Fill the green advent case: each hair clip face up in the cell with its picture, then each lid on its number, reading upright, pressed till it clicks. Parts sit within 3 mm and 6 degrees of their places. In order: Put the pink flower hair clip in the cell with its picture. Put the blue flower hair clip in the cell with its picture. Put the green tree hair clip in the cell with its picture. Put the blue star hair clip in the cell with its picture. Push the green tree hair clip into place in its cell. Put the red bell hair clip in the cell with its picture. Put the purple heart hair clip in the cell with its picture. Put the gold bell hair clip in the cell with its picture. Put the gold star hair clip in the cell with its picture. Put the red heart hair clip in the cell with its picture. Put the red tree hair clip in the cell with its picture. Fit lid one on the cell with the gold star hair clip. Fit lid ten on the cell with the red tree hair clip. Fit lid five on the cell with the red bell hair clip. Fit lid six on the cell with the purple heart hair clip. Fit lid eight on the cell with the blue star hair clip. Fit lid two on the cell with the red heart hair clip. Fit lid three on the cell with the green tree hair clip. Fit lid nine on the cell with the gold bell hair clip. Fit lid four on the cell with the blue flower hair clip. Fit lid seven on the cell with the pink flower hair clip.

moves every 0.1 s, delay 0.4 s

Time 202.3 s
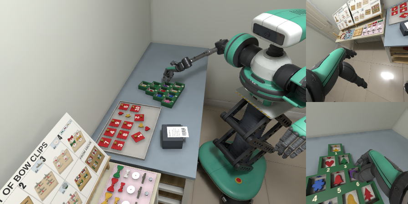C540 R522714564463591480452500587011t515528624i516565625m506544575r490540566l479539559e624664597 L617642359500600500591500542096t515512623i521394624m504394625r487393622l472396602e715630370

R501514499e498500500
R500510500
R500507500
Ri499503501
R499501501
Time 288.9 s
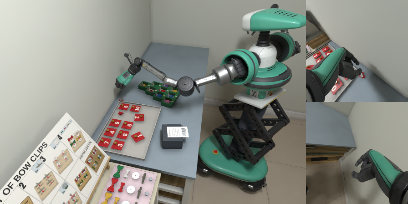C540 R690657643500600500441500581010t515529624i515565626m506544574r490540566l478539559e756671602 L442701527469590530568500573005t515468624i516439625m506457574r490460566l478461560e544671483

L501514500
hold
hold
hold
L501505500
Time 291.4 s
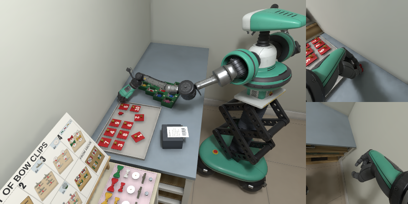C540 R690657643500600500441500581010t515529624i515565626m506544574r490540566l478539559e756671602 L442726527469590529570501572002t515465624i516442625m506457574r490460566l478461560e547678485

Lt500496498i501506498m500500499r500499499l501500499
Lt500495498i501508498m500500497r500500497l501500497
hold
Lm500500497r500500497l501500497
Lt500496499i501505498m500500497r500500497l500500498
Lm500500497l500499498
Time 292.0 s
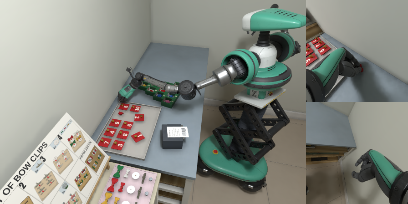C540 R690657643500600500441500581010t515529624i515565626m506544574r490540566l478539559e756671602 L442726527469590529570501572000t515462624i516443626m506457574r490460566l478461560e547678485

Lr500499498
hold
L500499500
L500498500
L499496500
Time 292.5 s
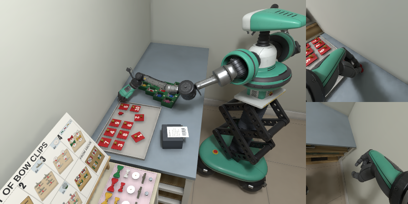C540 R690657643500600500441500581010t515529624i515565626m506544574r490540566l478539559e756671602 L442726527469590529570501572000t515463624i516444626m506456569r490460561l479460555e547678485

L499493500
L500490499
L500484499
L500479500
L501475502499502498500
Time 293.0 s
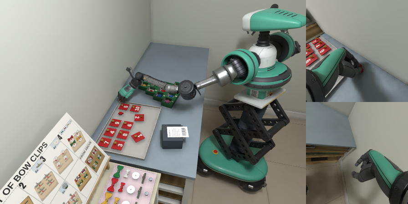C540 R690657643500600500441500581010t515529624i515565626m506544574r490540566l478539559e756671602 L442725527469591529570501572000t515464625i516444625m506456569r490459561l479460555e547678485

L502475503497505496500
L505475509494510495500
L509477516492513494500
L513482522490515493500
L516487525490515492500
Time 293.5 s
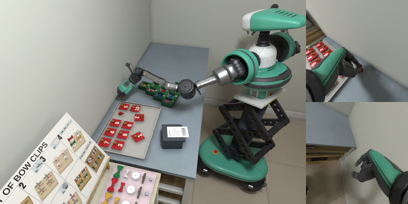C540 R690657643500600500441500581010t515529624i515565626m506544574r490540566l478539559e756671602 L442715527471591529571500570000t515464625i516444625m506456569r490459561l479460555e546676483

L517490527489515493500
L518493528489515494500
L518495528489515495500
L519497528489515495500
L519498527488515496500
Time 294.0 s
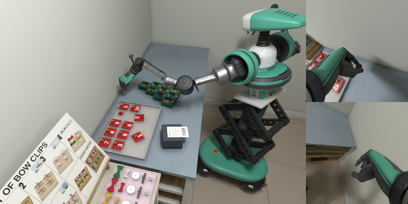C540 R690657643500600500441500581010t515529624i515565626m506544574r490540566l478539559e756671602 L449706536488598519586500551000t515464625i516444625m506456569r490459561l479460555e544672488

L519498528488516496500e499495516
L519499528488516497500
L519500528488515498500
L520501529488515499500
L520500528487515499500
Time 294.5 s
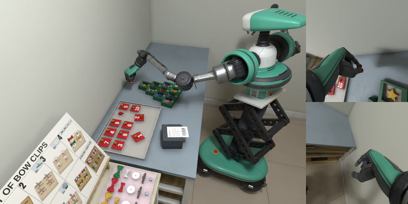C540 R690657643500600500441500581010t515529624i515565626m506544574r490540566l478539559e756671602 L459704550499600499597501526000t515464625i516444625m506456569r490459561l479460555e544671496

L520500528487515500500
L520500528488515501500
L521500528488515501500
L521500528488515502500
L521500528488515503500
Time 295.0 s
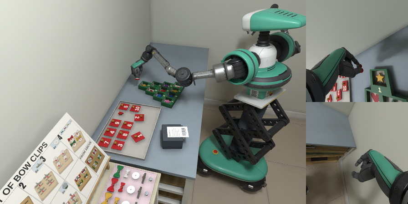C540 R690657643500600500441500581010t515529624i515565626m506544574r490540566l478539559e756671602 L469704564499597476600500498000t515464625i516444625m506456569r490459561l479460555e544670505

L521501527488515503500
L521501527489515504500
L521502527489515505500
L522503527489515506500e506500513
L522504527489515506500e506500513
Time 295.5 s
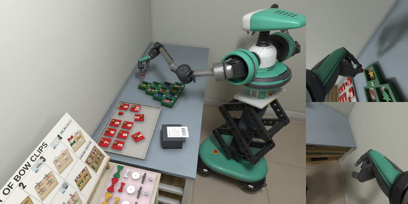C540 R690657643500600500441500581010t515529624i515565626m506544574r490540566l478539559e756671602 L479704578486589457596501471000t515464625i516444625m506456569r490459561l479460555e547670515

L522505526490515506500
L522508526490516507500
L521510525490516508500
L520514523491515508500
L516518519492514508500
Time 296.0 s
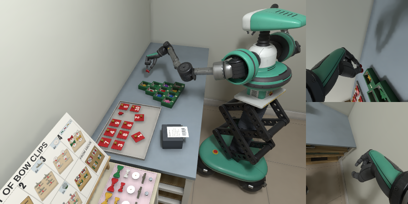C540 R690657643500600500441500581010t515529624i515565626m506544574r490540566l478539559e756671602 L490705592465577447584501446000t515464625i516444625m506456569r490459561l479460555e550671522

L512521513493512507500
L507525506496508505500
L503526502499504502500
L500522499500502501500
L499513500
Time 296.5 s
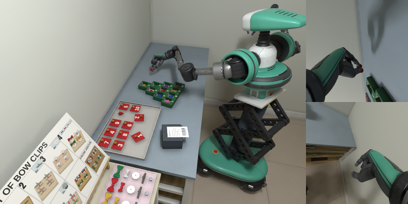C540 R690657643500600500441500581010t515529624i515565626m506544574r490540566l478539559e756671602 L498712604441561447567500425000t515464625i516444625m506456569r490459561l479460555e554674527

L500507500
hold
hold
hold
L500504501499500500500
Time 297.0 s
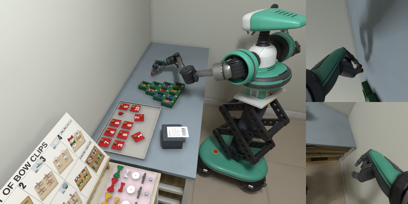C540 R690657643500600500441500581010t515529624i515565626m506544574r490540566l478539559e756671602 L499722605436558450562501422000t515464625i516444625m506456569r490459561l479460555e556679527

L501509502
L501511503
L501510503
L501507502500501501500
L501505501
L501503501
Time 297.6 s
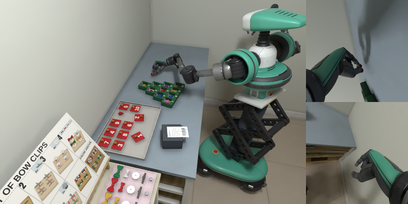C540 R690657643500600500441500581010t515529624i515565626m506544574r490540566l478539559e756671602 L500724605436557449562500422000t515464625i516444625m506456569r490459561l479460555e557679528

L502502502
L503502502
L503502502
L503503502
L502503501
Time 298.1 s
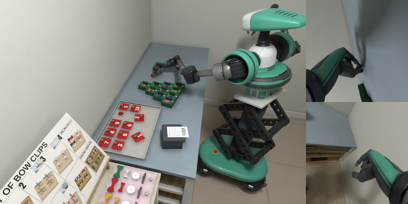C540 R690657643500600500441500581010t515529624i515565626m506544574r490540566l478539559e756671602 L500728607435557450561501421000t515464625i516444625m506456569r490459561l479460555e559681530

L502502501
hold
hold
hold
Lt501496499i501503499
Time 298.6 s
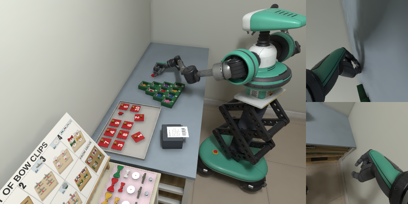C540 R690657643500600500441500581010t515529624i515565626m506544574r490540566l478539559e756671602 L501729608435557450561500421000t515464625i516444625m506456569r490459561l479460555e560681531

Lt501501500i500498500m500500502r500500502l500500502
Lt501507500i499492500m500501504r499499503
Lt500509500i498490500r499500504
Li499490500m500500502r500500502l500500502
Li499495500m500499502r500500502
Lr500500502
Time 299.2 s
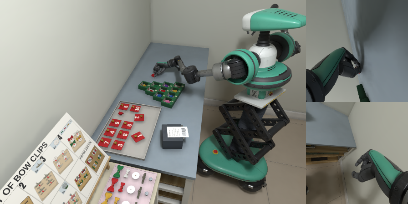C540 R690657643500600500441500581010t515529624i515565626m506544574r490540566l478539559e756671602 L501729608435557450561501421000t515464625i517444625m506457570r490459562l479460556e560681531

Ll500500501
Lr500501501
hold
Ll501501501
hold
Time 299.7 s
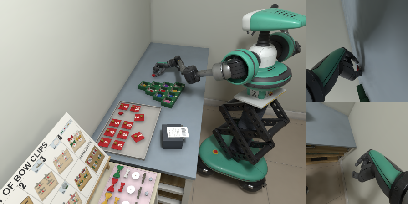C540 R690657643500600500441500581010t515529624i515565626m506544574r490540566l478539559e756671602 L501729608435557450561500421013t515472625i515433625m506456574r490459566l478460558e560681531

hold
L502497501
L504494503e499495503
L507489506
L510485507
L513482509
L514480511
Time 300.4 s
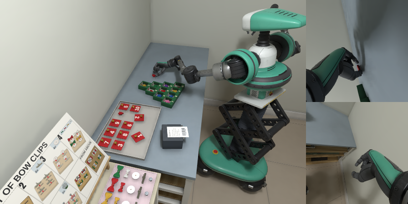C540 R690657643500600500441500581010t515529624i515565626m506544574r490540566l478539559e756671602 L502729608435557450561500421013t515473625i515433625m506456574r490460566l479461560e560681531

L514481511
L512483509
L507490505
hold
hold
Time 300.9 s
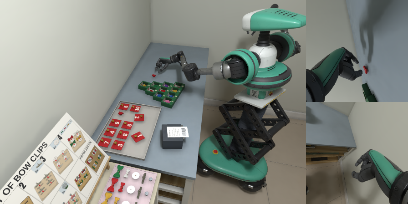C540 R690657643500600500441500581010t515529624i515565626m506544574r490540566l478539559e756671602 L508720613435557450561501421013t515473625i515433625m506456574r490460566l479461560e561678534

hold
L500495500
L500489500
L500481500
L500474500
L499471500
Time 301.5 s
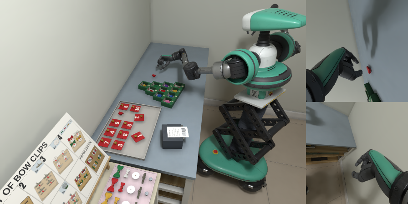C540 R690657643500600500441500581010t515529624i515565626m506544574r490540566l478539559e756671602 L510717615435557450561500421013t515473625i515433625m506456574r490460566l479461560e561677536

L499473499
L500479500
L500487500
L500494500
hold
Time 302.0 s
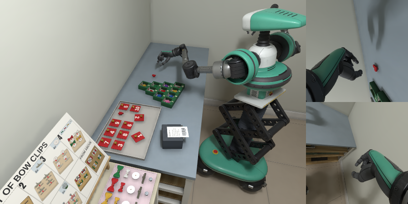C540 R690657643500600500441500581010t515529624i515565626m506544574r490540566l478539559e756671602 L510707615435557450561501421013t515473625i515433625m506456574r490460566l479461560e559674535

hold
hold
R500501500 L501499500
R500504500e496508503 L501498500e496499501
R500509500e493515506 L500498500e493503501
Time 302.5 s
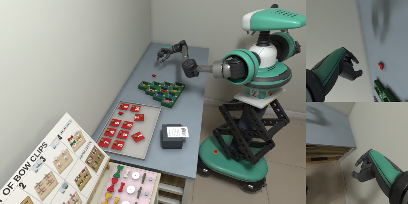C540 R690657643500600500441500581010t515529624i515565626m506544574r490540566l478539559e756671602 L510701615435557450561500421013t515473625i515433625m506456574r490460566l479461560e558672535

R499513501e492520507 L499499499e492510500
R499515501e492521508 Le491513501
R499517500499500500500e492524508 Le490515502
R500519500e492526509 Le490517503
R500520500e492526509 Le490517504
R500519499e493526509 Le490518504
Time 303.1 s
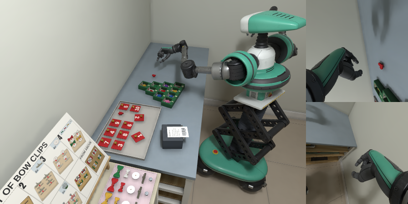C540 R690662643500600500441500581010t515529624i515565626m506544574r490540566l478539559e753679604 L510700615435557450561501421013t515473625i515433625m506456574r490460566l479461560e555675535

R500518499e494523508 L500499500e491517505
R500515500e497519506 Le492515505
R501512499e500514503 L500500500e494512504
R501508498e501509501 Le496509503
R501504499501500500500e501505500 L500500499
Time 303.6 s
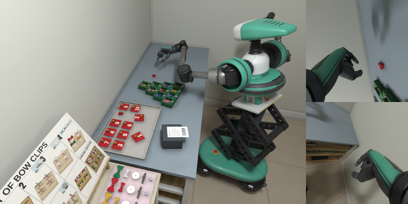C540 R689672643500600500441501581010t515529624i515565626m506544574r490540566l478539559e750691608 L510701615435557450561501421013t515473625i515433625m506456574r490460566l479461560e551682536

R501501499 L500500499
hold
hold
hold
hold
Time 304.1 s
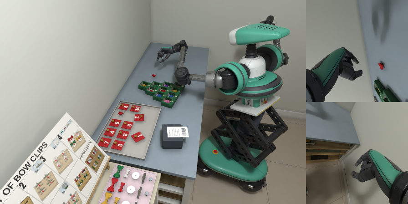C540 R690676643500600500441500581010t515529624i515565626m506544574r490540566l478539559e749697610 L510701615435557450561501421013t515473625i515433625m506456574r490460566l479461560e548688537

hold
Le496489499
Le493479498
Le492474497
Le494476498
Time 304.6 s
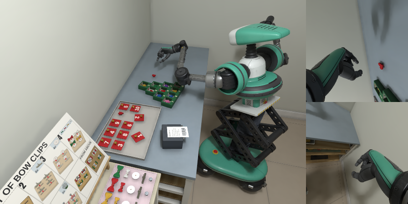C540 R690676643500600500441500581010t515529624i515565626m506544574r490540566l478539559e749698610 L510701615435557450561501421013t515473625i515433625m506456574r490460566l479461560e548688537

Le496476499
L500500500500500499500e498477499
L500500499e499485500
hold
L500500500500500500500
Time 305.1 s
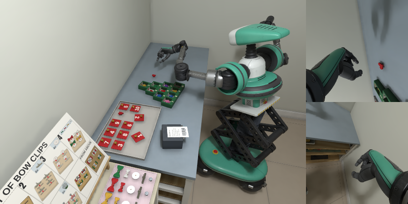C540 R690677643500600500441500581010t515529624i515565626m506544574r490540566l478539559e749698610 L510701615435556450561501421013t515473625i515433625m506456574r490460566l479461560e545679536

hold
hold
L500500499501500499500t500498500
L498500498502500497500t501494499i501505499m500500499r500500499l500500499
L495499496504500494500t500499500i500501500m500500501l500500499
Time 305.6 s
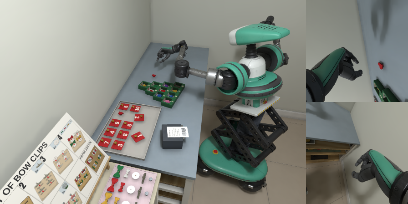C540 R690677643500600500441500581010t515529624i515565626m506544574r490540566l478539559e749698610 L510701615435557449562500421013t515473625i515433625m506456574r490460566l479461560e544673536

L493498494506501492500t500501500i500501500m500500501l501500500
L492498492509501489500l500500501
L490498491510501486500
L488498490511501485500
L488498490511501485500
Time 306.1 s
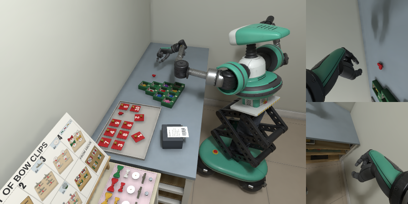C540 R690677643500600500441500581010t515529624i515565626m506544574r490540566l478539559e749698610 L509701614439564453561500421010t515470624i515435625m506457574r490460566l479461559e543673533

L488499490511501485500
L489502490511501485500
L490505491511501485500
L491507492511501485500e495503479
L492508494511501485500
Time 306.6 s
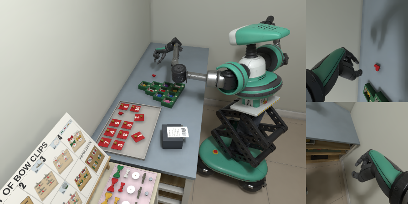C540 R690677643500600500441500581010t515529624i515565626m506544574r490540566l478539559e749698610 L504701610456583467560500420011t515472624i515435625m506456574r490460566l478461560e539674524

L493509494511501485500
L494511495511501484500
L494512495511501484500
L495512496511501485500
L496512496510501485500
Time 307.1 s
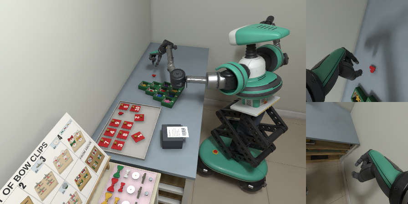C540 R690677643500600500441500581010t515529624i515565626m506544574r490540566l478539559e749698610 L500704607480597485558500419011t515472624i515435625m506456574r490460566l478461560e536677513

L497513497510501484500
L496513497510501484500
L497513498510501485500
L498512498510500486500
L498510498508500488500
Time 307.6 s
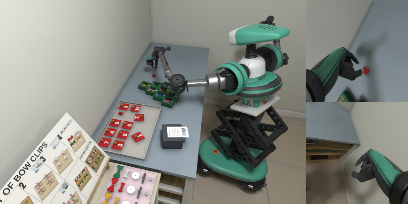C540 R690677643500600500441500581010t515529624i515565626m506544574r490540566l478539559e749698610 L499711605507600504556500417011t515472624i515435625m506456574r490460566l478461560e536681505

L498508498506500491500
L499507499504500494500
L500507500
L500504500
hold
